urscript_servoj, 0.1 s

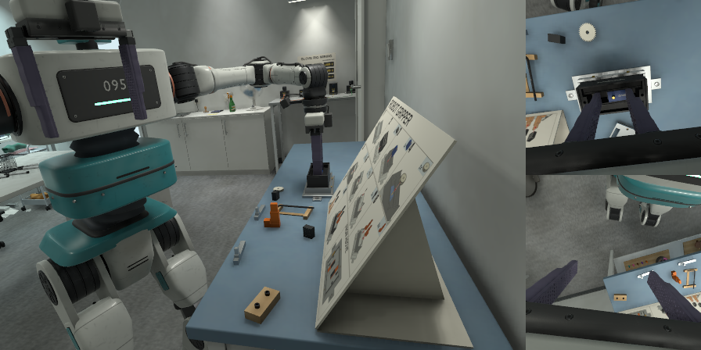R joints 127 36 -84 115 -51 100 -95, 300 -115 302, 0 0 -100, 0 100 0, 128. L joints 101 87 -105 113 89 -87 52, 366 435 60, 0 0 -100, -43 90 0, 44. Torso joints 330. Base. Camera 811 -336 351, -62 72 -32, 78 62 -10
servoj([2.2114, 0.6206, -1.4655, 2.0141, -0.8837, 1.7509, -1.6549]) # right
rq_move(0) # right
servoj([1.7656, 1.5103, -1.8254, 1.9751, 1.5525, -1.5104, 0.9080]) # left
rq_move(167) # left
set_torso([0.330])
set_base([0.000, 0.000, 0.0000])

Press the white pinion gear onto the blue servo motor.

servoj([1.7810, 1.5167, -1.8041, 1.9851, 1.5662, -1.5442, 0.9025]) # left
set_base([0.000, 0.000, 0.0002])
